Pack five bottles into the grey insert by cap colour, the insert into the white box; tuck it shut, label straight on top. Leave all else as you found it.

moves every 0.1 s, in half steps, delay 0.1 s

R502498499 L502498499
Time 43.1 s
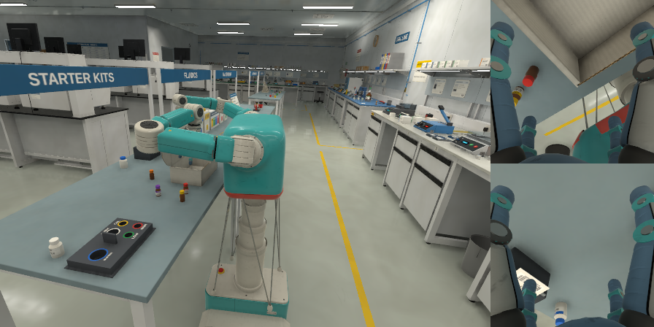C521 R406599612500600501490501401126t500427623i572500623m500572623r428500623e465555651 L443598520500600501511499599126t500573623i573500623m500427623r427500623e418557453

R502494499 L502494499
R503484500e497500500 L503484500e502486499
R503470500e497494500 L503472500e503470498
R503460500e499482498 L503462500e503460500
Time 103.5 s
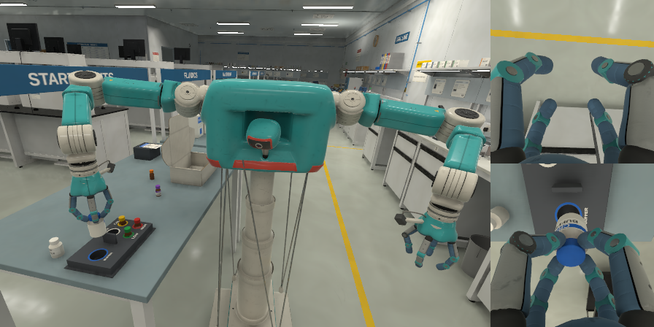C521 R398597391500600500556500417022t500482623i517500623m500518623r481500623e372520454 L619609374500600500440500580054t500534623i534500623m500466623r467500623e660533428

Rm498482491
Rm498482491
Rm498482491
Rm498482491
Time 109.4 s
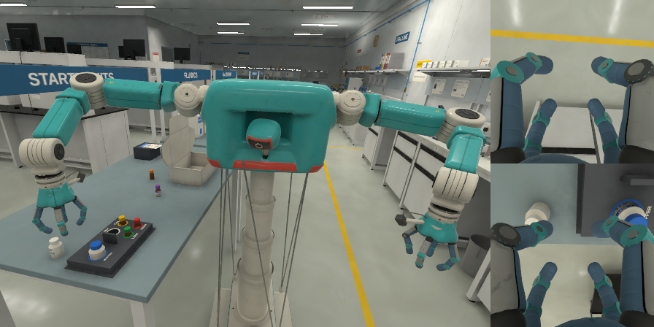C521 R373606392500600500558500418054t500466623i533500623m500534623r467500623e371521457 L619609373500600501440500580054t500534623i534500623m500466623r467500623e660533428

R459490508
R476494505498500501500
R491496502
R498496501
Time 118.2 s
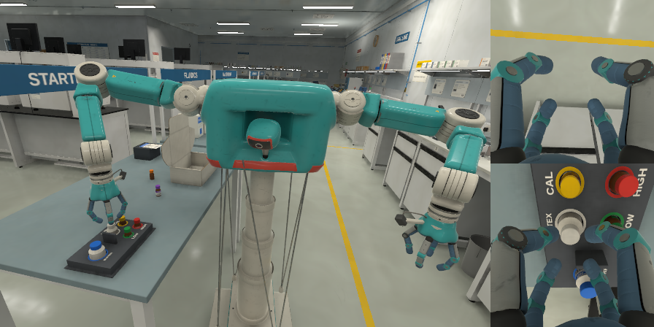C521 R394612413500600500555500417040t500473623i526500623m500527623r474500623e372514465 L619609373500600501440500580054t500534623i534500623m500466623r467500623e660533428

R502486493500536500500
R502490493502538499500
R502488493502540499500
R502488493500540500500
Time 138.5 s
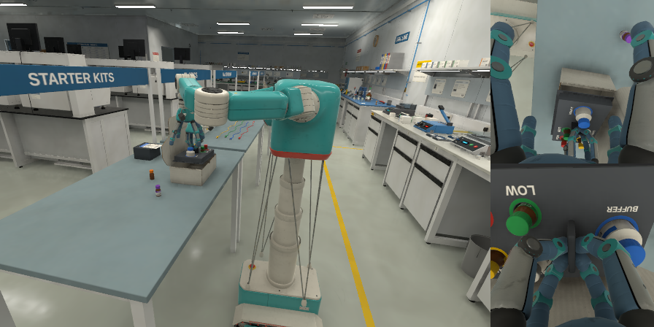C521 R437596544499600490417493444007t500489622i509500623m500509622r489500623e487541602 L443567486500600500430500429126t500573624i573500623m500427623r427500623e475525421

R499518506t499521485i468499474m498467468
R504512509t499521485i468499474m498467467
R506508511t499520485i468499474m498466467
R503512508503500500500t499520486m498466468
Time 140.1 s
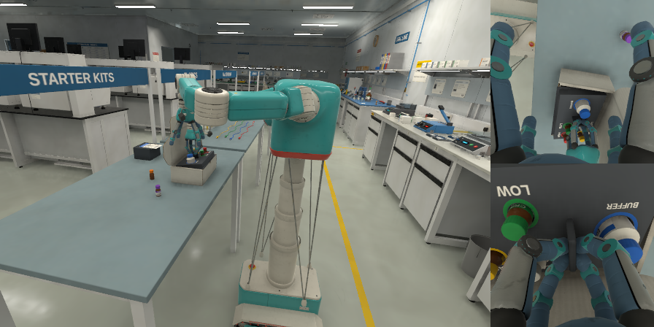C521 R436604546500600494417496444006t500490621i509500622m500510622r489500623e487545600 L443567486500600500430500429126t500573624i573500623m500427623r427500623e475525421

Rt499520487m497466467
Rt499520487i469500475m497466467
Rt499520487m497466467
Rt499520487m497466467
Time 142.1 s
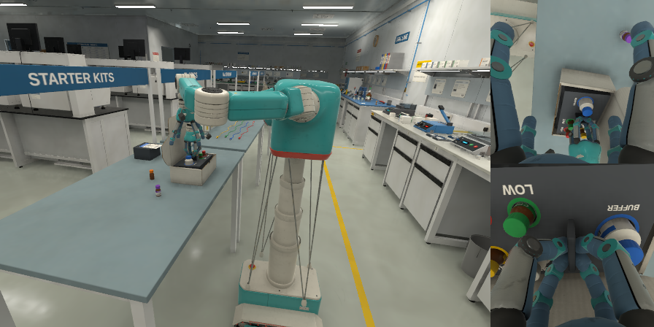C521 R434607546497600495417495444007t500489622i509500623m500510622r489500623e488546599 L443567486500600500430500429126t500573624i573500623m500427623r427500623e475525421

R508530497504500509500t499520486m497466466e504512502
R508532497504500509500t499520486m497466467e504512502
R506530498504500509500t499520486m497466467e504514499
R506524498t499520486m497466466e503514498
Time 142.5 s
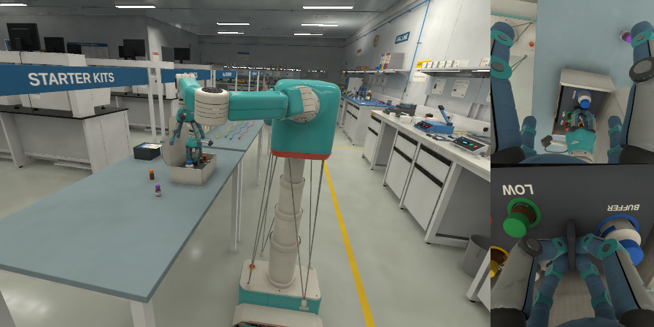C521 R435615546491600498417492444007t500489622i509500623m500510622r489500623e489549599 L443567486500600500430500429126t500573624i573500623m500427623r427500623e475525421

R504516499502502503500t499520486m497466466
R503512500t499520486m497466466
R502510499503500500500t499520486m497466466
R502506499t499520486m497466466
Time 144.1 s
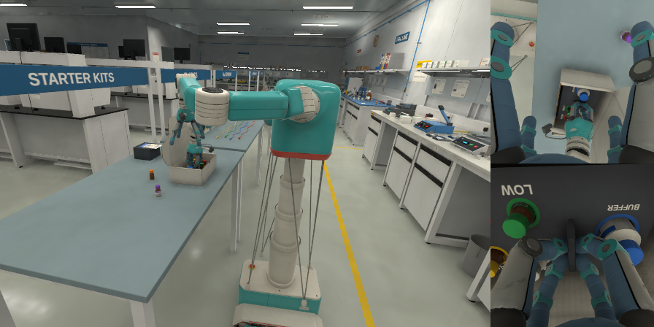C521 R436621546489599500417491444007t500489622i509500623m500510622r489500623e490552597 L443567486499600500430500429126t500573624i573500623m500427623r427500623e475525421

Rt499520486m497466466
Rt499520486m497466466
Rt499520486m497466466
Rt499520486m497466466
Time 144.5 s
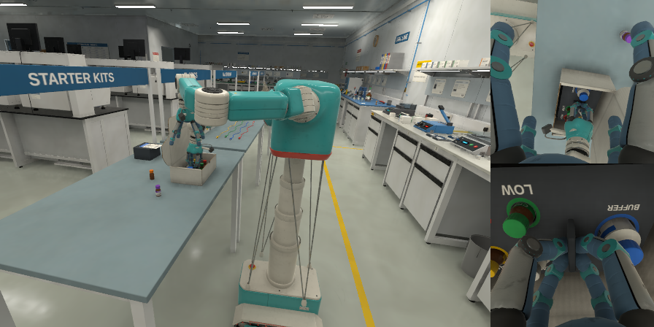C521 R436621546489599500417491444007t500490622i509500623m500510622r489500623e490552597 L443567486500600500430500429126t500573624i573500623m500427623r427500623e475525421

Rt499515490i476500483m498472476r527500480 L501498502t500495500i496500500m500505500r504500500
Rt500505497i491500495m499489493r510500494 L495498506500502500500t500487500i488500500m500512500r512500500
R502494499t500499500i501500500m500501500r499500500 L486498515500504500500t500489499m500512500
Rt500498500i502500500m500502500r498500500 L469500533500510500500t500491499i490500499m500511499r510500499
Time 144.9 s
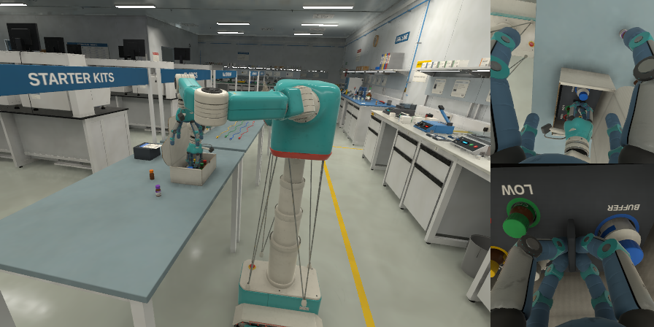C521 R436621546489599500417491444008t500489622i510500623m500510623r489500623e490552597 L442567487500600500429500430114t500564624i564500624m500436624r436500624e475525422

R502490499t500497500i503500500m500503500r497500500 L456500548500514500500t500494499i490500499m500511499r510500499
R503480500t500497500i503500500m500503500r496500500 L444502559500516500500t500494500i489500500m500512500r511500500
R506466501t500487500i515500499m500514499r487500499 L436502565500518503500t500495500i488500500m500513500r512500500
R509440498t500484501i517500500m500516500r485500500 L432504563500518503500t500494500i488500500m500513500r512500500
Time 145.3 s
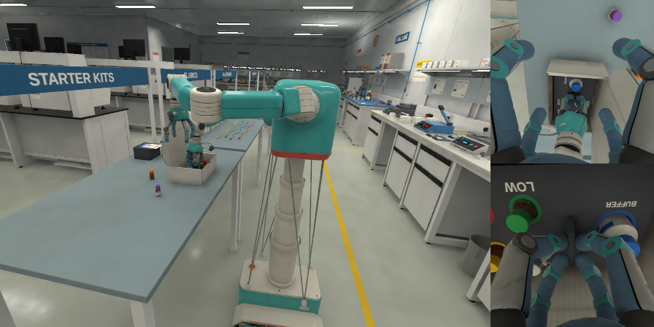C521 R436618546489599500417491444017t500484622i514500623m500514623r484500623e489551598 L431568498500600500422500438092t500555623i552500623m500450623r448500623e470525434

R512416499t500489500i513500500m500513500r488500500 L428504561501514502500t500493500i488500500m500512500r512500500
R510406507t500496500r494500500 L430502550t500492500i488500500m500512500r512500500
R510412517500496500500m500502500r498500500 L437502536t500491500i488500500m500512500r512500500
R508432521502484499500 L455502523500500503500t500491500i489500500m500505500r511500500
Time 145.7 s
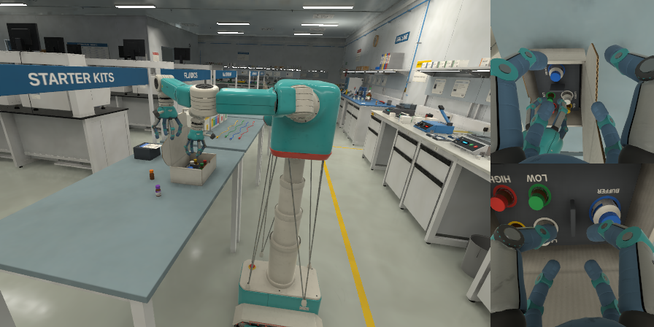C521 R438601547489599500417491444044t500471623i528500623m500528623r472500623e488545603 L416570510500600500417501444069t500547623i538500623m500464623r462500623e466525455

R506454525502470499500 L472500513t500488500i495500500m500505500r505500500
R504468529502462499500 L486498505t500488500i496500500m500503500r504500500
R503472535502460496500 Lt500498499i496500499m500504499r504500499
R504474539503462498500e503478535 Lt500491497i482500494m500518494r518500494
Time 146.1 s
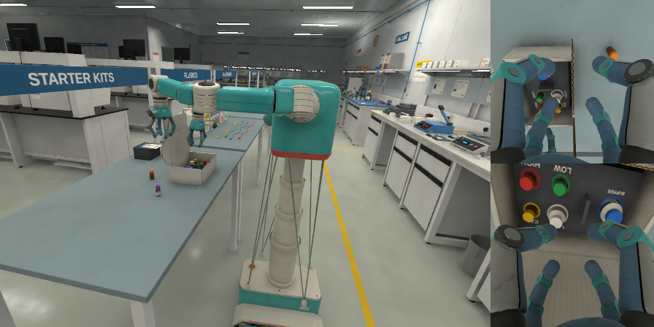C521 R438592553490599499432492427044t500471623i529500623m500529623r472500623e487539610 L410570512500600500417500444049t500533623i530500623m500470623r470500623e466523466

R503474540502462499500 L503496498500500500500t500498500i498500500m500502500r502500500
R504476542502462499500 Lt500489497i489500496m500511496r511500496
R504476542500462497500 Lt500500502i508500503m500492503r492500503
R503476540500462497500 Lt500500501i507500502r493500502
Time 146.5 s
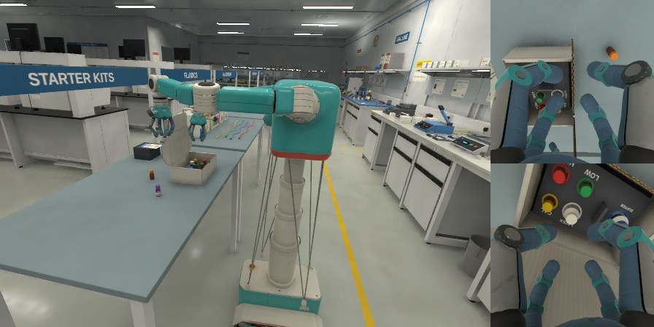C521 R439587562492600498456494411044t500471623i529500623m500529623r472500623e488535618 L410570512500600500417500444032t500526621i520500620m500480620r480500620e466524466

R503474540503462498500
R504474542503462498500
R504476542502462499500
R503476540502462499500
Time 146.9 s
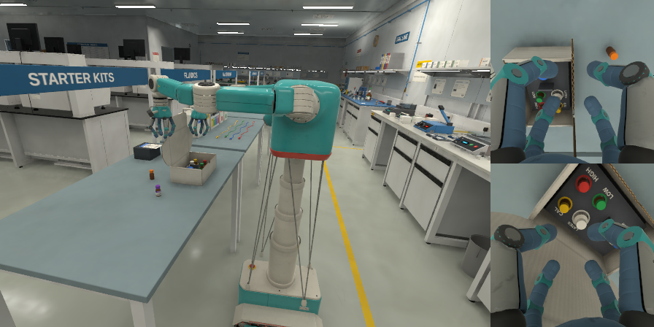C521 R439582571495600497483496402044t500471623i529500623m500529623r472500623e490532624 L410570512500600500417500444043t500528623i528500623m500472623r472500623e466524466

R503476540502462499500
R502474543502462499500
R504474542502462499500
R503474540503462498500
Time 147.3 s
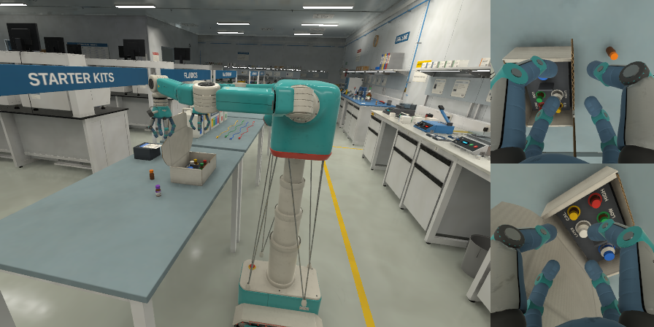C521 R439577580497600497511498401044t500471623i529500623m500529623r472500623e493530631 L410570512500600500417500444043t500528623i528500623m500472623r472500623e466524466

R501476539503462498500
R499478536502462499500e510482517
R498480534502462499500
R494482532502462499500
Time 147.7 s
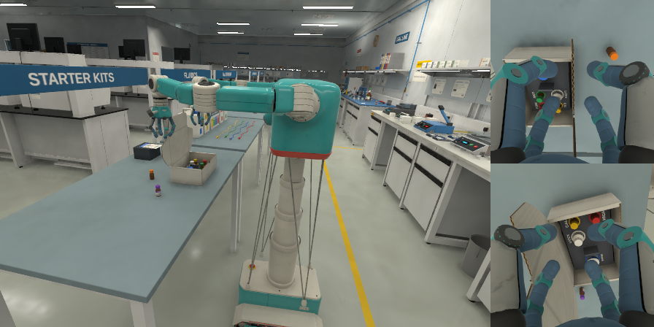C521 R439573588499600498539499408044t500471623i529500623m500529623r472500623e495526635 L410570512500600500417500444043t500528623i528500623m500472623r472500623e466523465

R486486528502468499500 L503500500
R460486520502480499500
R440492512
R444496504501500502500
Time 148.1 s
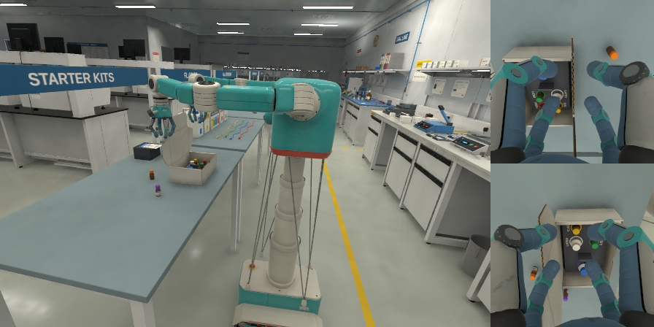C521 R433571594501600499556499417044t500471623i529500623m500529623r472500623e494524633 L410570512500600500417500444043t500528623i528500623m500472623r472500623e466523466

R463498500
R484498499
hold
hold
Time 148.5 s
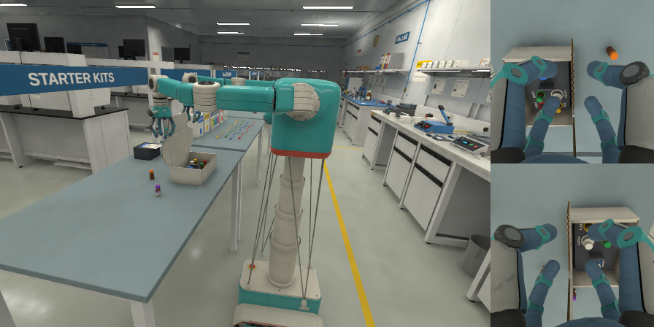C521 R425571594501600500556499417044t500471623i529500623m500529623r472500623e490523626 L410570512500600500417500444043t500528623i528500623m500472623r472500623e466523466

hold
R500506500500498500500 L504504499
R498514501 L508514501500498500500
R498526501500498500500 L508526501
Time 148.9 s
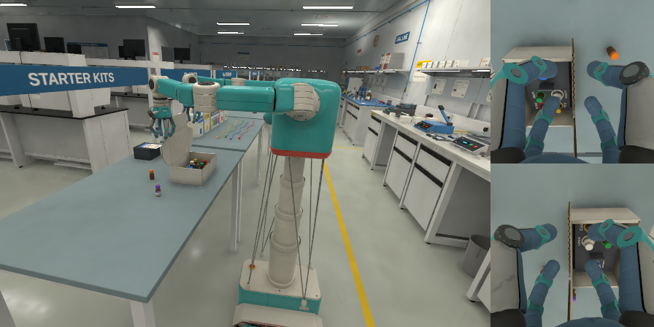C521 R425572594501600500557499418044t500471623i529500623m500529623r472500623e490523625 L411571512500600500417500444043t500528623i528500623m500472623r472500623e466523465

R498534501 L508534501500498500500
R500538500 L506540501
R502538499 L503538500
R503530500 L503530498
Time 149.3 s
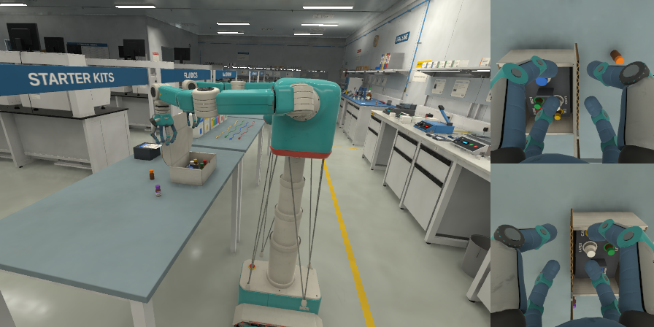C521 R425580595501600500557499418044t500471623i529500623m500529623r472500623e490527625 L412579513500600500418500443043t500528623i528500623m500472623r472500623e466527464

R503518500 L504518499
R502508499 L503508500
hold
R503496500
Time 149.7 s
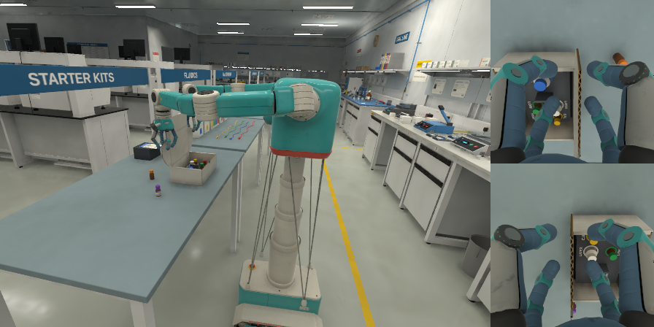C521 R425584594501600500557499418044t500471623i529500623m500529623r472500623e490530624 L412584513500600500418500443043t500528623i528500623m500472623r472500623e466530464

hold
Rt500503500i496500500m500497500r503500500 Lt500497500i496500500m500505500r504500500
Rt500504500i495500500m500496500r504500500 Lt500496500
Rt500504500i495500500m500496500r504500500 Lt500496500i495500500m500505500r505500500
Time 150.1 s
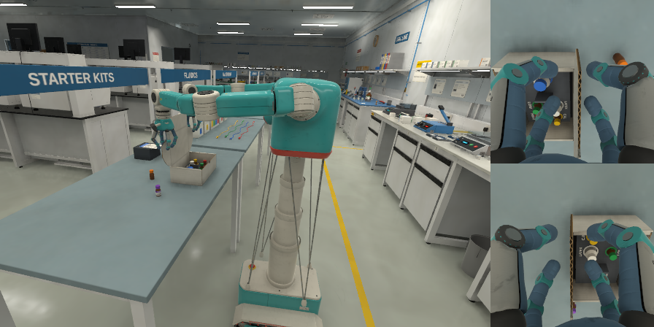C521 R425584595501600500557499418041t500473623i527500623m500527623r473500623e490530625 L412584513500600500418500443040t500527623i527500623m500474623r473500623e466530464

Rt500504500i495500500m500496500r504500500 Lt500496500i495500500m500506500r505500500
Rt500504500i495500500m500496500r504500500 Lt500496500i495500500m500505500r505500500
Rt500504500i495500500m500496500r504500500 Lt500496500i495500500m500506500r505500500
Rt500504500i495500500m500496500r504500500 Lt500496500i495500500m500506499r505500500
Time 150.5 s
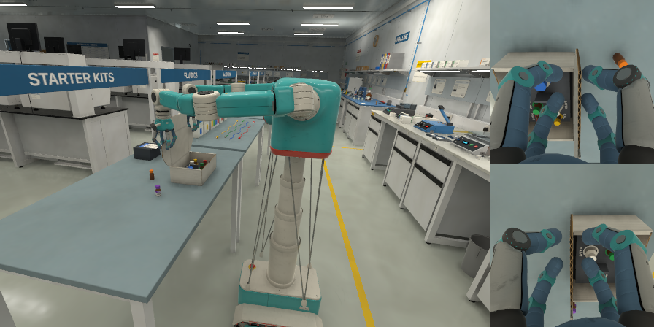C521 R425584595501600500557499418032t500478623i521500623m500523623r477500623e490530625 L412584513500600500418500443028t500522623i521500623m500480623r479500623e466530464

Rt500504500i495500500m500496500r504500500 Lt500496500i495500500m500506499r505500500
Rt500504500i495500500m500496500r504500500 Lt500496500i495500500m500505500r505500500
Rt500504500i495500500m500496500r505500500 Lt500496500i495500500m500504500r505500500
Rt500504500i495500500m500495500r505500500 Lt500496500i495500500m500504500r506500500
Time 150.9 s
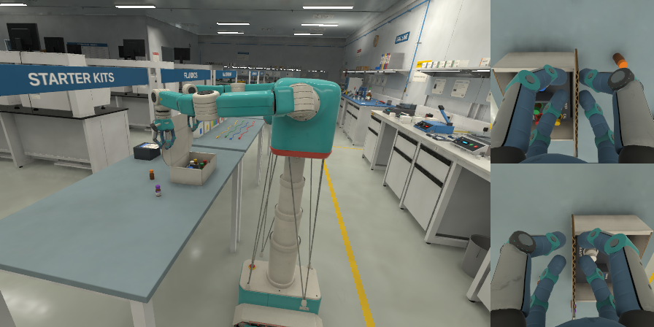C521 R425584595501600500557499418022t500483623i516500623m500518623r482500623e490530625 L412584513500600500418500443017t500517623i516500623m500486623r484500623e466530464

Rt500504500i494500500m500495500r505500500 Lt500496500i495500500m500505500r506500499
Rt500504500i494500499m500495500r505500500 Lt500496500i495500500m500505500r501500499
Rt500504500i494500499m500495500r505500500 Lt500496500i494500500m500505500
Rt500504500i494500499m500495500r505500500 Lt500496500i494500500m500505500
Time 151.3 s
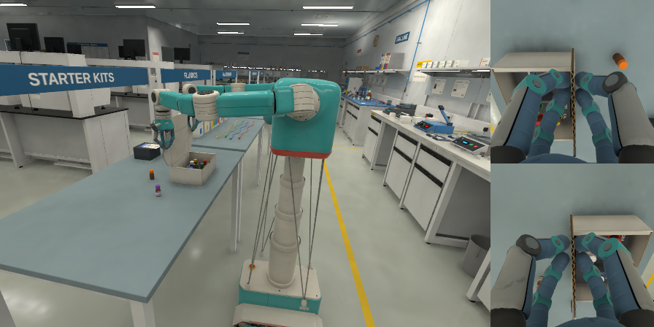C521 R425584595501600500557499418012t500488623i510500623m500513623r487500623e490530625 L412584513500600500418500443008t500512623i510500624m500491623r487500623e466530464

Rt500504500i500500499m500495500r505500500 Lt500501500i494500499m500506499
Rt500499500m500495500r506500500 Lt500497498i494500497m500505497r505500498
Rt500502499i494500498m500496498r504500498 Lt500492496i489500493m500511493r511500495
Rt500507496i487500494m500490494r510500494 Lt500488493i483500488m500516488r516500491
Rt500511494i482500491m500485490r515500490 Lm500516489r514500492
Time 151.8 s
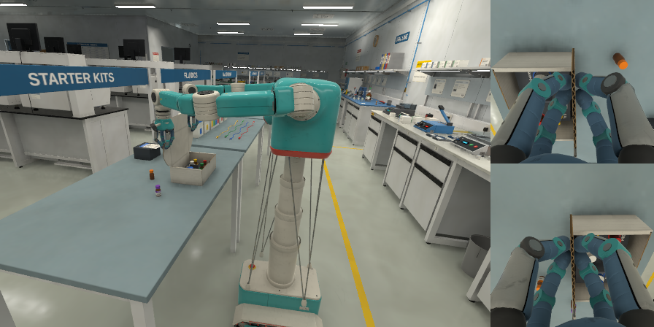C521 R425584595500600500557499418007t500489623i510500623m500510624r491500624e490530625 L412584513500600500418500443004t500511623i507500624m500493623r488500622e466530464

Rt500511494i483500490m500484490r517500489 L503496500500498500500t500490494r513500493
R506496498500506500500 L506494498500492500500t500491495
R510496497500514500500 L509494498501486502500
R515496496500524500500t500509495i483500490r515500490 L514496499501476502500
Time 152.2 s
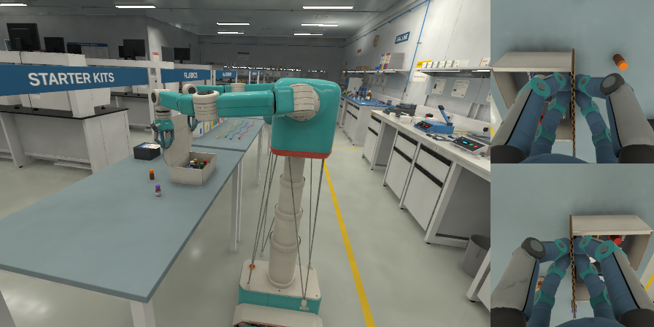C521 R425584594501600500556499417003t500491622i507500623m500508623r492500623e490530625 L412584513500600500419500441002t500509622i507500623m500494623r490500622e466530464

R518496494500534500500 L519496499500466500500
R520498493500538500500 L520496500500464500500
R518498491500538500500 L520496503500464500500i485500490m501515490r511500494
R516498491500536500500 L521496505500462500500
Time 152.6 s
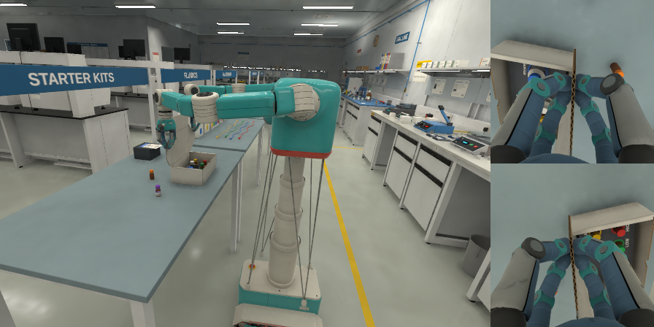C521 R428584594500600500535500406004t500491622i507500623m500508623r492500623e492531628 L415584512499600500434499425002t500510622i507500623m500493623r491500621e466532460

R516496488500536500500 L520496507500462500500
R518496487500538500500 L520496507500462500500m501516490e500498493
R516498485498538501500t500510494i483500489m499486491r514500491e503498508 L522496509500462500500m501515490
R515498486498538501500 L520496510501464502500t500490494m502515490
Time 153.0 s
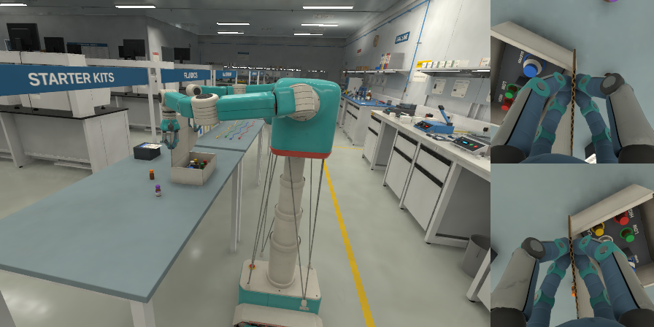C521 R431584592500600500508500400004t500491622i507500623m500508623r492500623e493532630 L419584513500600499458499409002t500510622i507500623m500494622r490500621e466532458

R514496485500538500500 L518496511503464500500m502515490
R512498483499538498500 L517496512502462499500m502515490
R511498482499536498500 L517496512500462500500m502515490
R511498482500536500500m499486492 L518496514500464500500m502515490
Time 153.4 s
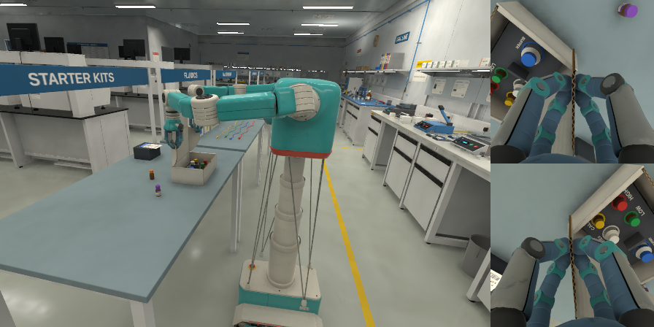C521 R434584589500600499477499403003t500491622i507500623m500508622r492500623e493532630 L422584515500600500488500401002t500509622i507500623m500494622r490500622e467533457

R510498480500538500500i483501489m499486492r514501492 L516496515500464500500m502515490
R507498480500538500500i483501489m498486492r514501492 L515496516500462500500m502515490
R506498481500536500500i483501489m498486492r514501492 L513496518500462500500m503515490
R506498481500536500500i483501489m498486492r514501492 L511496519500464500500t501490494m503515490
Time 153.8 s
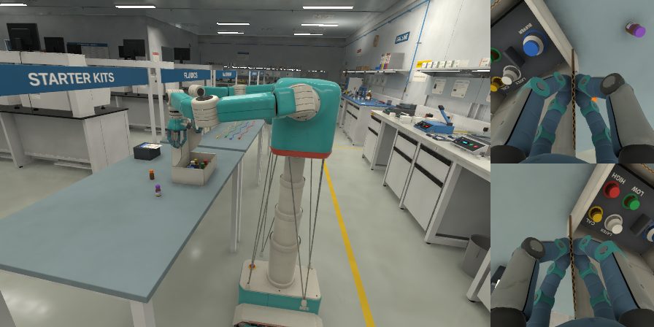C521 R435584585500600500454500411003t500491622i507500623m500508623r492500623e493533629 L425584517500600499513499401002t500509622i507500623m500494622r490500622e467534458

R505498479500538500500i483501489m498486492r514501492 L511496519500464500500t501490494m503515490
R503498480500538500500i482501488m498486491r514501491 L511496519501464502500t501490495m503515491
R501498482500536500500i482501488m498487492r514501491 L511496519501464502500t501490495m503515491
R506500481499536506500i482501488m498487492r514501492 L514500519504464505500t501490495m503515491
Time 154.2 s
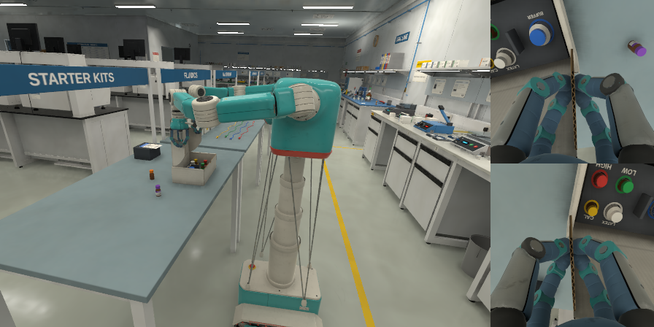C521 R436584581500600500431500428003t500491622i507500623m500508623r492500623e492534627 L427584521500600499540499408002t500509622i507500623m500494622r490500622e467535460

R511504482501536512500t499510494i482501488m498487492r514501492 L519502519503466510500t501490494m503516490
R520510483501530519500t499510494i482501488m498487492r514501492 L525508514505470516500t501491494m503516490
R525516484502524523500t499510494i482501488m497487492r514501492 L530514510508476524500t501491494m503516490e502514469
R532520489504516529500t499510494i482501488m497487492r514501492 L535520504508486531500t501491495m503515491
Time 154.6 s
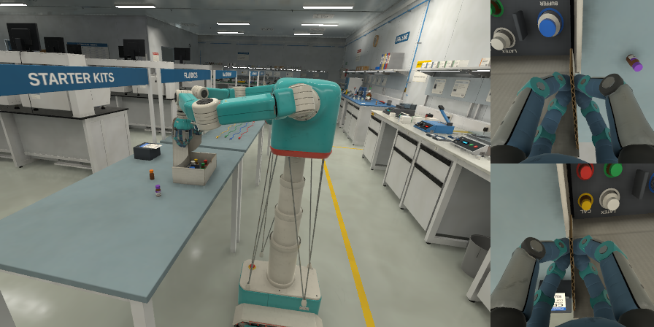C521 R438585577491600501415493447003t500491622i507500623m500508622r492500623e493536628 L430585524493600500562505422002t500509622i507500623m500494622r490500622e467537459

R534526492505508534500t499510494i482501488m497487492r514501492 L537524500508494534500t501491495m503515490
R535530494506502535500t499510494i482501488m497487492r514501492e521522529 L538528497506500535500t501491495m503515490
R534532495507500537500t499510494i482501488m497487492r513501492e519522523 L536532495506502535500t501491495m503516490
R530536497507498537500t499510494i482501488m497487492r513501492 L534536495507504537500t501491495m503515491
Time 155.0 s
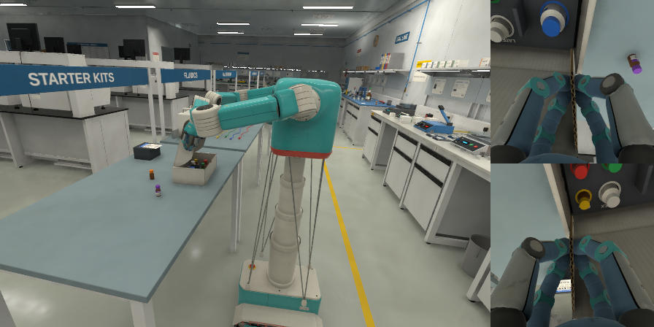C521 R444590575468595506415474453003t500491622i507500623m500508622r492500623e497540635 L436589524468595504564525427002t500509622i507500623m500494622r490500622e469541450

R529538499507498537500t499510494i482501488m497487492r513501492 L532538496507504537500t501491494m503515490r511500494
R526538498509498536500i482501488m497487493r513501493 L529538496505502536500t501491495i485499491m504515490
R523540498509498536500t499510494i482501488m497488493r514501492 L526540495505502536500t501491495m504516490
R520540497507498537500t499510494i482501488m497488493r514501492 L522542496505504536500t501491495i485499491m504516490
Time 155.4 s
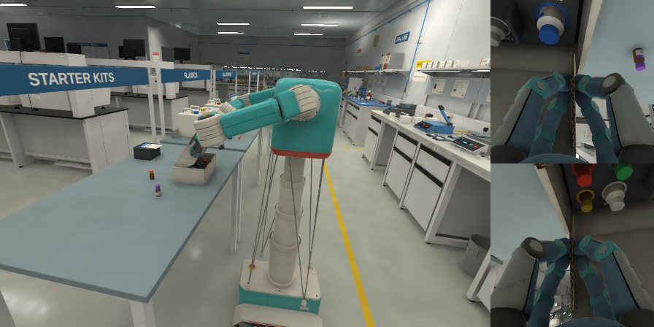C521 R450597575443582510426455450003t500491622i507500623m500508622r492500623e501547638 L442597523444582509553545428002t500509622i507500623m500494622r490500622e471549445

R518538497508498534500t499510494i482501488m497488493r514501492 L520542497503504535500t501490495i485499491m504516491
R512530496506500528500t499510494i482501488m497488493r514501492 L516534498503502528500t501490495i485499491m504516490r510499495
R508518497505500521500t499510494i482501488m496488493r514501492 L512524499503502520500t501490495i485499491m504516490
R504506499t499510494i482501488m496488493r513501493 L507512500t501491494i485499491m504516490r510499495
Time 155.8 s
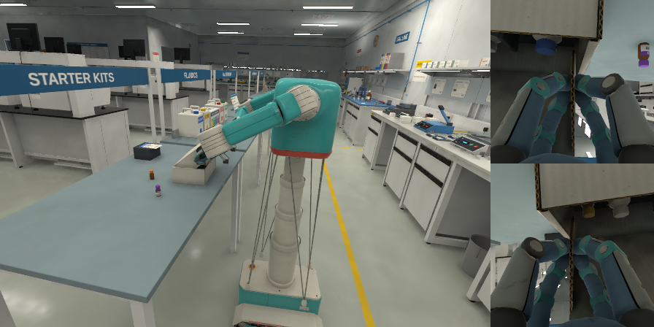C521 R454606574425565513439441447003t500491622i507500623m500508622r491500623e505557637 L446604522425565512540559429002t500509622i507500623m500494623r490500622e475557444

R502500499t499510494i482501488m496488493r513501493 Lt501491494i485499491m504516490r510499495
Rt499510494i482501488m496488493r513501493 Lt501491494i485499491m504516490r510499495
Rt499510494i482501488m496488493r514501492 Lt501491495i485499491m504516490r510499495
Rt499510494i482501488m496488493r514501492 Lt501493496i489499493m503512492r507499496
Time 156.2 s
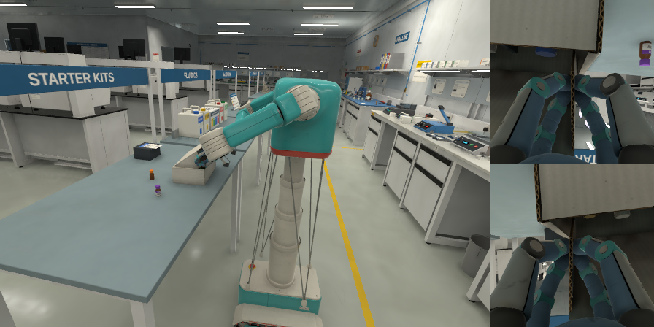C521 R454607574422561514442439446003t500491622i507500623m500508622r491500623e506559636 L446606522422562513537561430002t500509622i507500623m500493623r490500622e476559445

R502496499t499510494i482501487m496488493r513501492 Lt500498499i496500498m501504498r503500499
Rt499510494i482501487m496488493r513501492 L504500499t500501500i501500500m500499500r499500500
Rt499510494i482501487m496488493r513501492 L507498500t500502500i502500500m500498500r498500500
Rt499510494i482501488m496488493r513501493 L509498498t500503500i503500500m500497500r497500500
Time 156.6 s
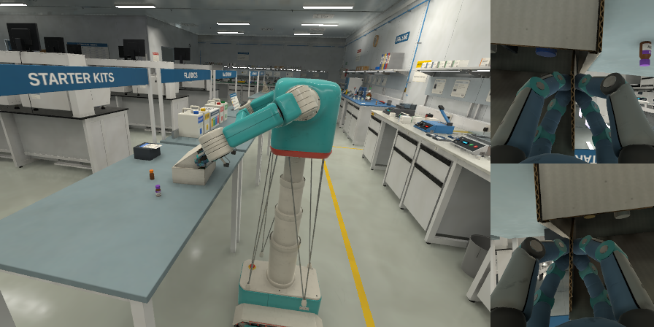C521 R454607574422562514442439446003t500491622i507500622m500508622r491500623e506559636 L446606522422562513537561430005t500511622i508500623m500492623r488500622e476559444

Rt499510494i482501488m496488493r513501493 L514490499t500504500i504500500m500497500r496500500
R502498499500500500500t499510494i482501488m496488493r513501493 L521480495t500513500i515500500m500485500r487500500
Rt499510494i482501488m496488493r514501492 L531468485499502496500t500522499i522500500m500478500r476500500e494484489
Rt499510494i482501488m495488493r514501492 L533462471497502490500t500530498i527500500m500472500r472500500
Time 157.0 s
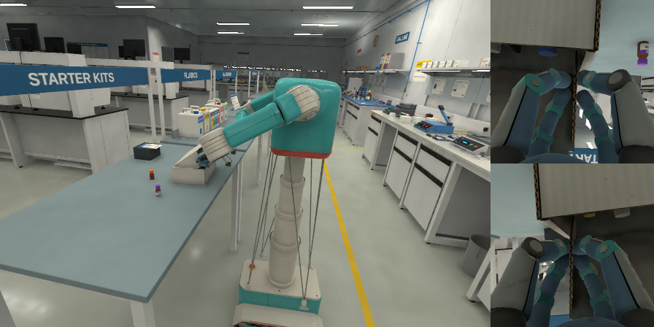C521 R454606574422561514442439446003t500491622i507500622m500508622r491500623e506559636 L449604521423562513537561429017t500517623i514500623m500487623r483500622e476559444

Rt499510494i482501488m495488493r515501491 L515464454493502480500t500529499i529500500m500471500r472500500
Rt499510494i482501488m495488494r515501492 L499472441487506470500t500525501i529500500m500471500r473500501
Rt499510494i482501488m495488493r516501490 L490474436487508465500t500523501i529500499m500467498r473500500
R503502500500500500500t499510494i482501488m495489494r515501491 L488472440488506464500t500520501i527500499m500464495r478500500
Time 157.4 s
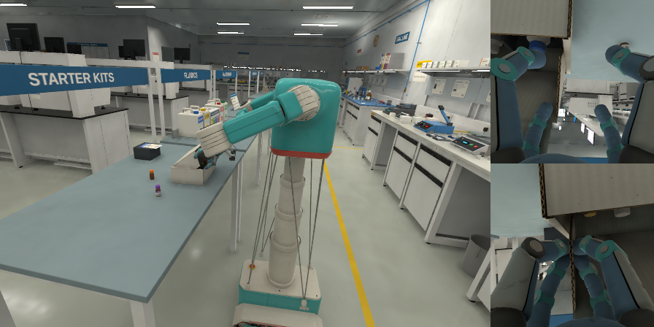C521 R454606574422561514442438446003t500491622i507500622m500508623r492500623e505559636 L453598512433573512542551425084t500552622i546500624m500455624r450500623e475552435

Rt499510494i482501488m495488493r515501491 L490464450488504464500m500469493r486500499
Rt499510494i482501488m495488493r515501491 L495454464490504463500t500506500m500479493
Rt499510494i482501488m495488493r514501492 L502440479491502462500t500503500i502500500r498500500e493440488
Rt499510494i482501488m495488493r514501491 L507432492493500463500t500501500m500504502e488440504
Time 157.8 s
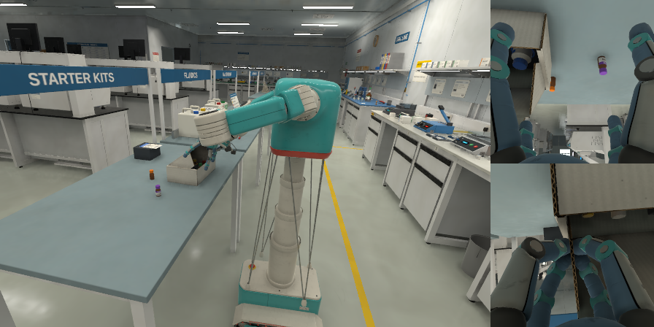C521 R454606574422561513442438446003t500492622i507500622m500508623r492500623e506559636 L452591501456589507550532420126t500572623i573500623m500416618r428500623e475539425

Rt499510494i482501488m495488493r514501491 L509428506493500463500m500512506
Rt499510494i482501488m495488493r514502491 L514430515493500463500t500499500m500511505
Rt499510494i482501488m495488493r514502492 L520440530495500466500m500506502
Rt499510494i482501488m495488493r514502492 L526454548495500474500m500501499
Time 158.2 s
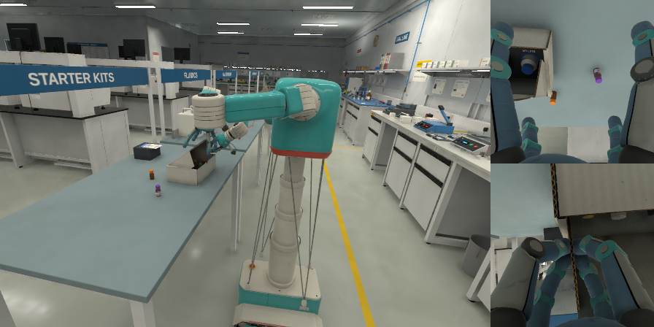C521 R454607574422561514442438446003t500492622i507500622m500508623r492500622e506559636 L454576501482598503556512418126t500573623i573500623m500426624r427500623e472528428

Rt499510494i482501488m495488493r514502492 L535472571497500482500m500498498
Rt499510494i482501488m495488493r514502491 L541490589497500490500m500497497
Rt499510494i482501488m495488493r515502491 L543500595498500494500
Rt499510494i482501488m495488493r514502491 L542506593499500496500
